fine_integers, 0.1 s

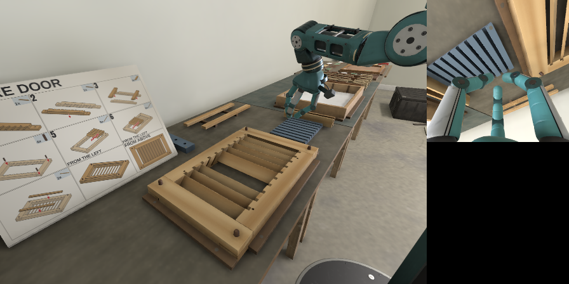R 316 -330 90, 28 -10 -96, 96 0 28, 21, tips 0 -18 152, 16 9 152, -16 9 153. Base. Camera 475 393 357, 15 -86 -48, -99 -16 -2
31603,-33004,9006,20393,20114,1864,2050,0,-1840,15218,1605,927,15228,-1621,936,15271,0,0,0

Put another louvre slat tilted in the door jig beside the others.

28457,-37663,8995,20175,20086,110,2088,0,-1838,15222,1665,919,15192,-1605,942,15274,-18,1,-2
